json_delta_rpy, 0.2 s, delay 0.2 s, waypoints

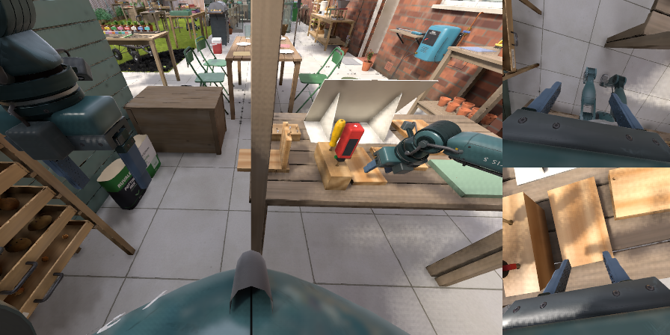R 544 -424 75, 42 -2 -91, -2 -100 1, 60. L 299 217 294, -1 -1 -100, 0 -100 1, 89. Base. Head 0 44. Camera 111 1 500, 72 0 -69, 0 -100 0

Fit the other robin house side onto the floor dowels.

{"right": {"position": {"x": 0.2, "y": -0.4, "z": -0.4}, "rotation": {"roll": 0.1, "pitch": 0.0, "yaw": 0.0}}, "left": {"position": {"x": 0.8, "y": -1.2, "z": -0.5}, "rotation": {"roll": 0.1, "pitch": 0.1, "yaw": -0.5}}, "base": {"forward": 7.1, "left": -32.3, "turn_left": 2.2}}
